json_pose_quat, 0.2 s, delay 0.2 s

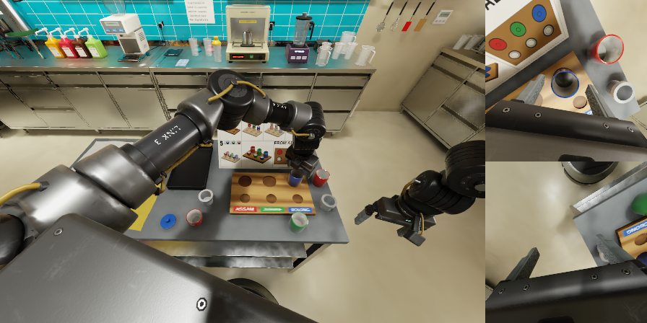R 449 -302 131, 1 1 -100, -4 100 0, 110. L 614 -43 102, 21 -11 -97, -45 -89 0, 80. Base. Head 20 49. Camera 124 26 654, 62 23 -75, 34 -94 0
{"right": {"position": [0.449, -0.302, 0.131], "rotation": [0.007, -0.022, 1.000, 0.003], "gripper": 0.110}, "left": {"position": [0.614, -0.043, 0.102], "rotation": [0.029, 0.966, -0.228, 0.118], "gripper": 0.080}, "base": [0.000, 0.000, 0.000], "head": [0.349, 0.851]}

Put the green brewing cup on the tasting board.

{"right": {"position": [0.447, -0.282, 0.130], "rotation": [0.017, -0.065, 0.998, 0.011], "gripper": 0.107}, "left": {"position": [0.598, 0.011, 0.136], "rotation": [0.027, 0.973, -0.202, 0.106]}}
